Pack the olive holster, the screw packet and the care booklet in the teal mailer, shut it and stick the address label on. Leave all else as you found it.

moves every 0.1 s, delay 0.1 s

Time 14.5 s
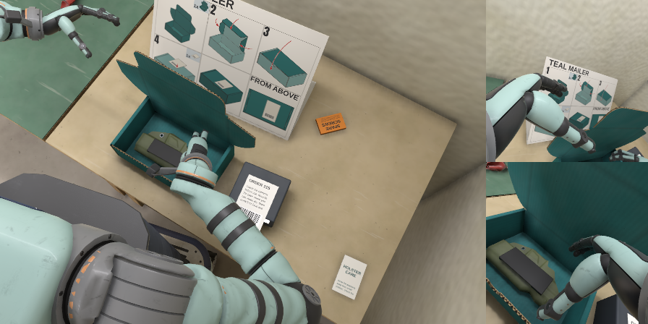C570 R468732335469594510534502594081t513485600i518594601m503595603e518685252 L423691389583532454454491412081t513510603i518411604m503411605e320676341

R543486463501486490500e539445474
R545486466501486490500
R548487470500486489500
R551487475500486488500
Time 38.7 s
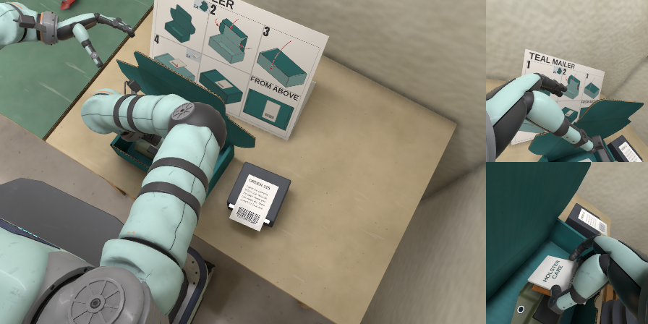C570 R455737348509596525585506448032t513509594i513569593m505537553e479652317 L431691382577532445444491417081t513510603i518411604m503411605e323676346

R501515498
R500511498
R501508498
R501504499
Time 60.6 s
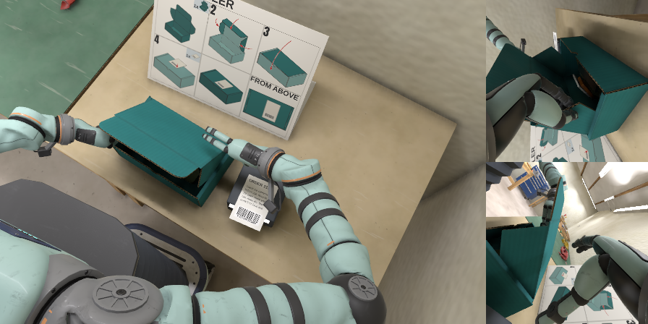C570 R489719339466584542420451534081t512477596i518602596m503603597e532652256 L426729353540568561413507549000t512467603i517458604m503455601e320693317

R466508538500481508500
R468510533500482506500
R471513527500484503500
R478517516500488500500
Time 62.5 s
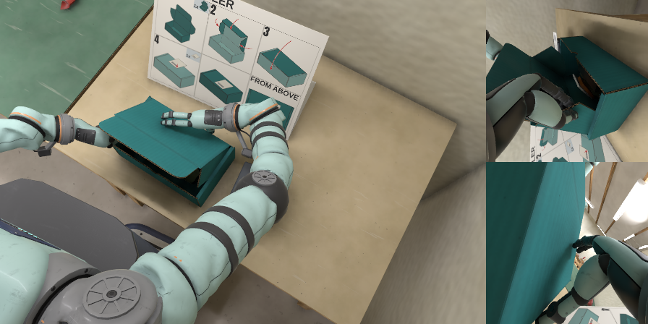C570 R465734356445582519417445497081t512477596i517602596m503603597e504667295 L426729353540568561413507549000t512467603i517458604m503455601e320693317

hold
Ri502499500
Lt501487495i499511494m501502498
Lt500501500i500501500m500501500
R499499499 Li500499500m500499500
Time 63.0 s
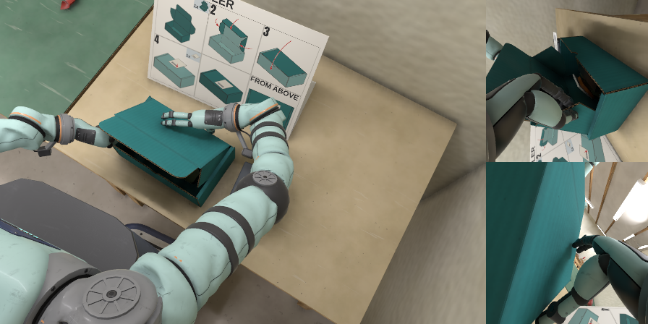C570 R465734356445582519417445497081t512477596i518602596m503603597e504667295 L426729353540568561413507549000t512467603i517458604m503455601e320693317

Lt500501500i500499500m499498500
L497499495498500501500t500501500i500498500m500497500
L492498487494500504500t500502500i500498500
L488498482491500506500t500510500i500487500m500490502
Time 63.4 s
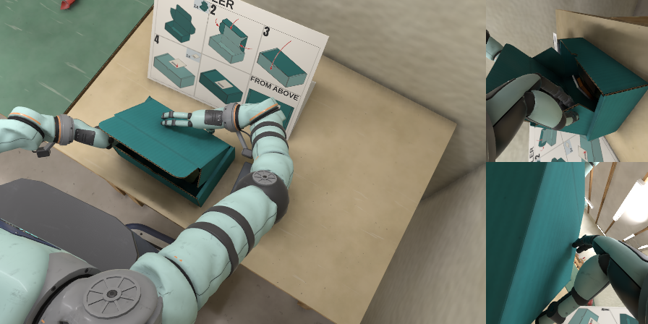C570 R465734356445581519417445497081t512477596i518602596m503603597e504667295 L425730352539570560413507549003t512470604i518455605m503453602e320692317

R499498498 L487498480491500506500t501515500i500482500m500483503
Ri501499501 L491498484493500505500t501515501i500482501m500483503
L496498492
Li500495500m500497501
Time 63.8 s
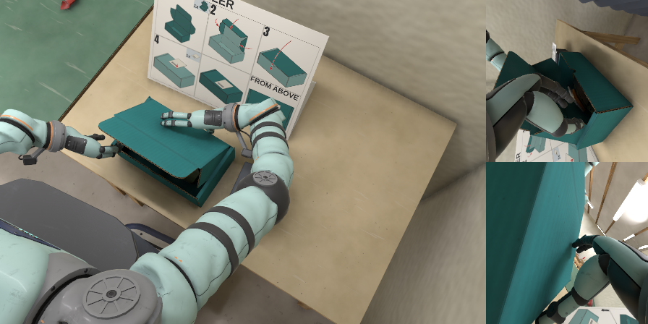C570 R464734356445581519417445497081t512477596i518602596m503603597e504667295 L420729344533580551412505548035t512484604i518438606m503436605e317691315

hold
hold
hold
R500498499500502501500 L498489490494505504500
R500498500500503502500 L497479481489510509500e502491530
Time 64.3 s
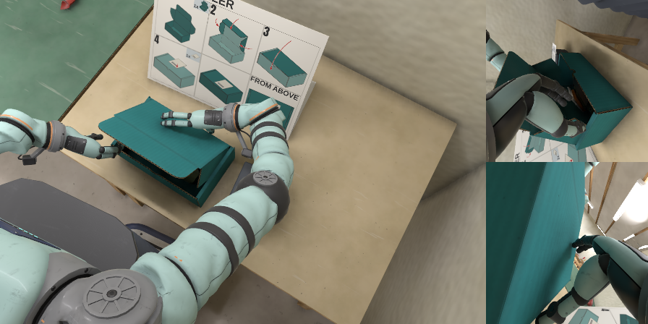C570 R465734356445581519417445497081t512477596i518602596m503603597e504667295 L420729344533580551412505548040t512487605i518435605m503435605e317691316

R500498500499503503500 L498472477485513512500m500499500e508487541
R501498500499502503500i500500501 L500467476482514513500
L503463479480512514500
L508460485479508515500
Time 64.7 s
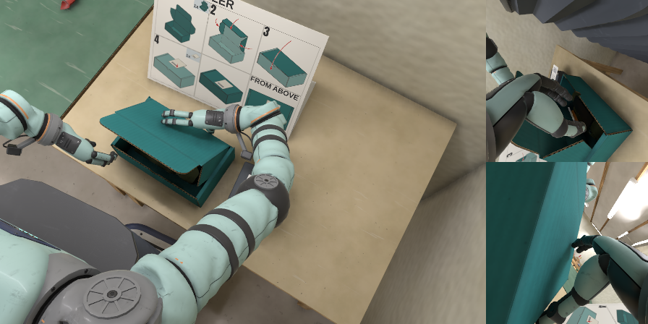C570 R465733357443579520419441501081t512477596i519602596m503603597e504668294 L419719334526593528421503562040t513487605i518435605m503434605e320686332

L515458491477505515500
Ri499499500 L520458495475502516500
L523462497475499517500
Ri500499499 L524468499476497518500e545476528
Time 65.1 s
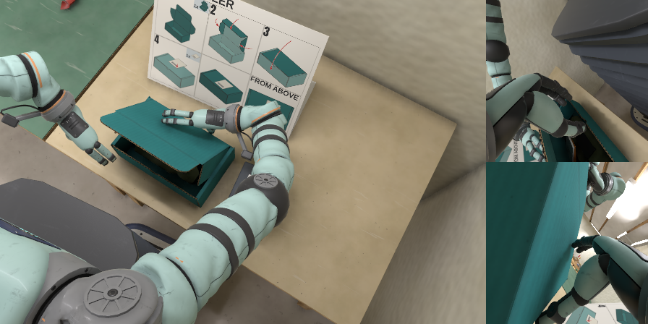C570 R465733357442579520419441501081t512477596i518602597m503603597e504668294 L424702329505600494425507566040t513487605i518435605m503434605e336674354

L525475501477497519500e544480519
L525482502478496519500
L524488502480496519500
L523492502481496518500
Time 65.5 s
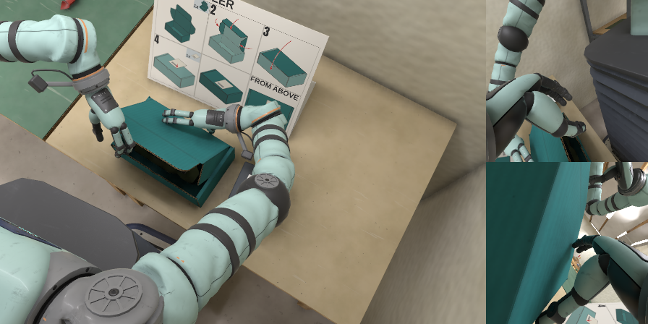C570 R465733357442579520419441501081t512477596i517601596m503603597e504668294 L434691329478589460420507560040t513487605i518435605m503434605e355664364

L520494502483496516500
Ri501500500 L516495501486497514500
L509497500493498508500
Ri501500501
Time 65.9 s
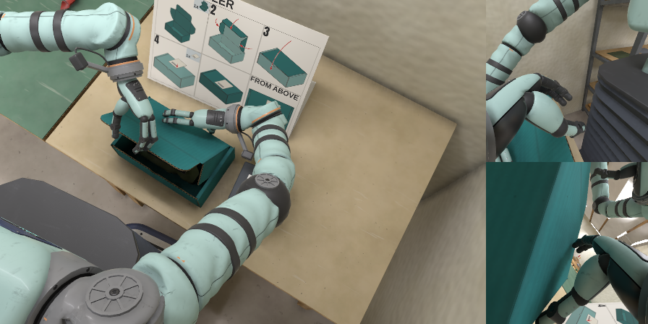C570 R465733357442579520419441501081t512477596i518602596m503603597e504668294 L443688329460567438416501555040t513487605i518435605m503434605e370660364

hold
L498498499500500499500
hold
hold
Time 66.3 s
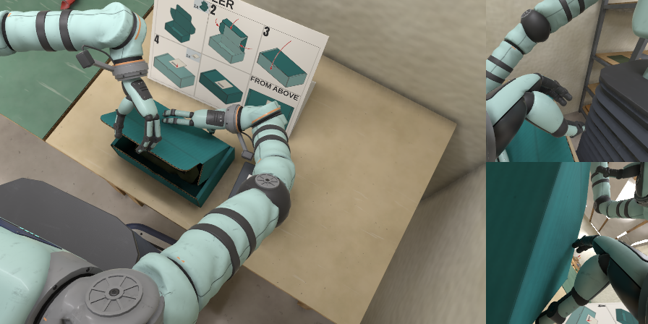C570 R465733357442579520419441501081t512477596i518602596m503603597e505668294 L444688329459566436416500554040t513487605i518435605m503434605e371659364

hold
hold
R498498499
R497498499
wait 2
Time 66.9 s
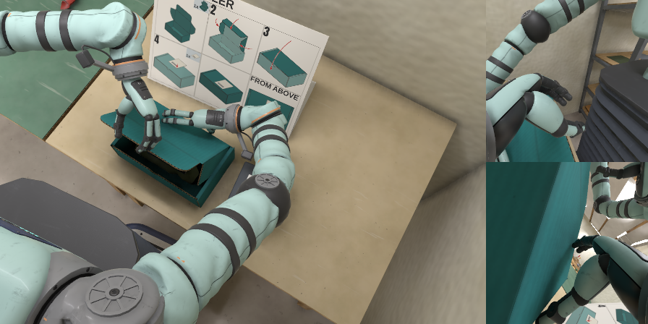C570 R465733357442579520419441501081t512477596i518602596m503603597e504668294 L444688329459566436416500554040t513487605i518435605m503434605e371660364

R499498498
Ri501500500
L498504499t500494500i500505500m500505500
R498499498 L497512497
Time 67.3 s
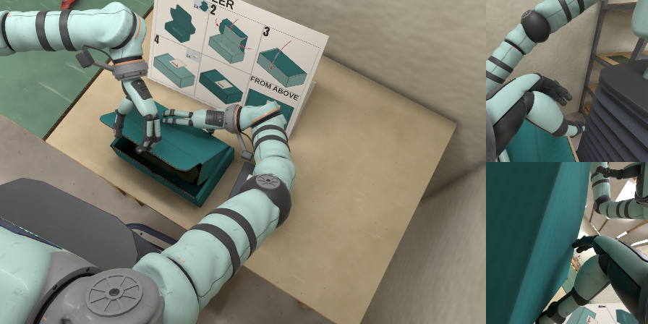C570 R465733357442579520419441501081t512477596i518602596m503603597e505668293 L444688329459566436416500554040t513487605i518435605m503434605e371660364

L497515496i500505500m500505500
R498498497 L497515497t500499500i500501500m500501500
L496515496t501489498i500507499m501504499
L495518492t500498500i500502500m500503500
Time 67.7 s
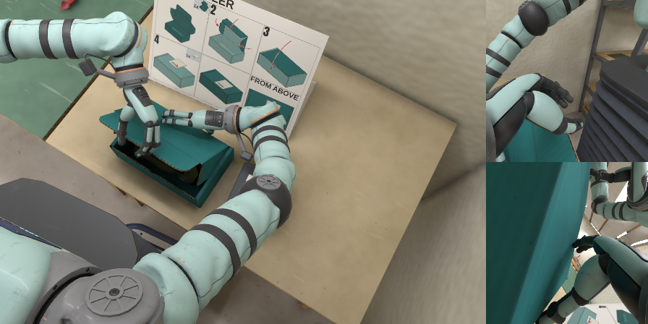C570 R464733356442579520419441501081t512477596i518602596m503603597e505668293 L443694328459566436416500554030t513482605i518440605m503439605e370663362

L493519489501500499500t500492498i500505499m500504499
R498499499501499499500 L491520488502500499500t501483495i500511497m500507498
R498499499i499500500 L492520489503500499500t500502500i500499500m499501500
R499499499500499499500t502500500i499500500 L493521491504500499500i500496501m499499501
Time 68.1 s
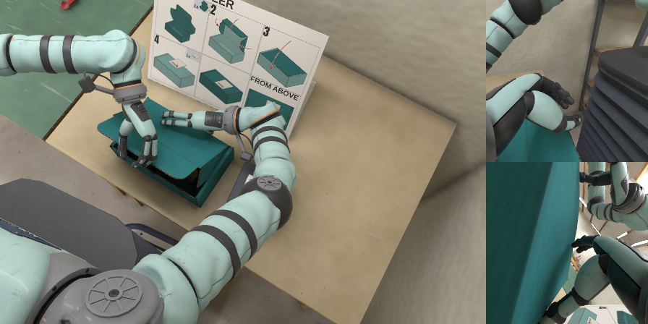C570 R464733356443579520419442500081t511477595i519602596m503603597e505668293 L441702324460567437416501554015t513472603i518446604m504443604e367668360

R499499499500499499500 L494523493505499498500t499511503
R498499499500499498500t505499500 L496524496506499497500
R498499498500499498500 L497524499507499496500
R497499497500499499500t509500500 L499524501509499495500m497499500
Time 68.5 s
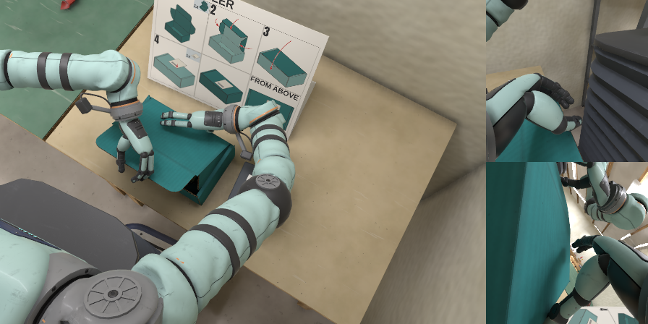C570 R464734356444581520418443498081t507476595i518602596m503603597e505667294 L438712320463572442416501555023t513478604i518443605m505442605e364674356

R497499497500500499500t512500501 L502523504512499494500
R496499497500500499500t515500501 L504523508514498493500m496500500
Rt519500501 L506521510515498492500m495500500
R498500497t517501500 L506518509515498491500
